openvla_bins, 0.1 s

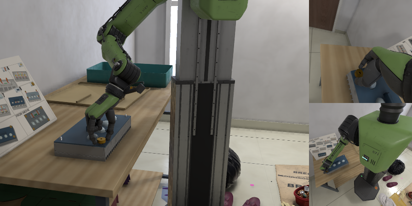R -165 109 999, -1 96 28, -81 15 -57, 18, tips 14 24 124, 17 70 125, 6 45 69, -10 42 62. Base. Camera 461, 2 -96 -28

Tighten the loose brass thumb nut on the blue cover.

128 128 128 128 128 128 28 125 131 128 132 126 128 128 128 128 128 128 128 128 128 128
